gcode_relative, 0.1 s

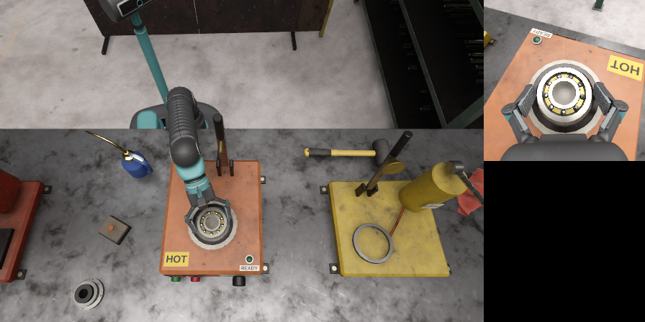R 148 -707 158, 17 -71 -68, -97 -23 0, 96. Camera 208 -902 994, 6 42 -91, 99 -16 0

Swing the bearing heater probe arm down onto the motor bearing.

G91 G1 X-1.9 Y1.8 Z9.2 A-1.0 B1.1 C0.2 S96.0
